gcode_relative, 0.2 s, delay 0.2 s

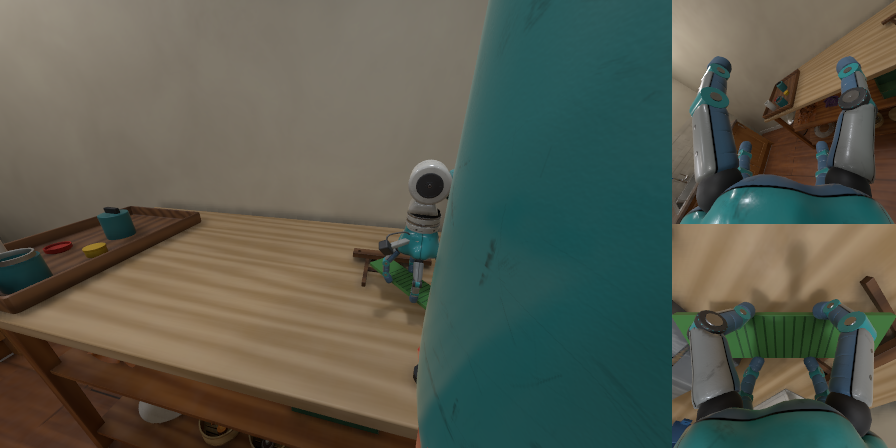R 175 -496 62, 0 0 -100, 25 -97 0, 79, tips 0 -48 123, 47 0 123, 0 45 123, -45 0 123. L 343 318 389, 59 -80 -7, -80 -59 5, 126, tips 0 73 123, 73 0 123, 0 -73 123, -73 0 123. Base. Head -60 23. Camera 122 -80 362, 46 -80 -40, -87 -50 0

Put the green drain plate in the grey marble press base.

T1 G91 G1 X22.6 Y0.2 Z30.4 A0.0 B0.0 C0.0 S64.3
